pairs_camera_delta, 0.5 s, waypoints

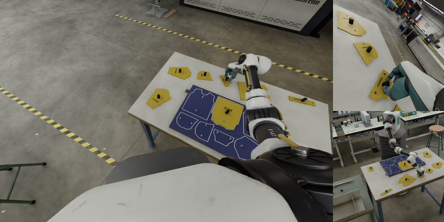R 386 -210 823, -1 46 89, -29 -85 44, 4, tips 15 32 124, 16 59 125, 7 44 72, -10 40 64, -21 39 58. Base. Camera 1489, 0 -49 -87

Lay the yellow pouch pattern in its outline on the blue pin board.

position x=+0 y=-14 z=-25 grip=-4 thumb thumb_x=+1 thumb_y=+10 thumb_z=-3 index index_x=+2 index_y=-9 index_z=-3 middle middle_x=+0 middle_y=+0 middle_z=-5 ring ring_x=+0 ring_y=+0 ring_z=-4 little little_x=+1 little_y=+1 little_z=-4 | base forward=+0 left=+0 turn_left=+0.0
